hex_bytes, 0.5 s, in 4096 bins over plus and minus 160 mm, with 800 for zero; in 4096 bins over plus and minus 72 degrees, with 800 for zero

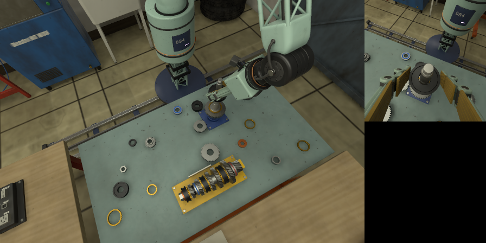R 108 629 449, -35 84 41, 75 -1 67, 81. Camera 1618, -7 90 44, 100 7 0

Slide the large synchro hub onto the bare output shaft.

667802A808008008009A8
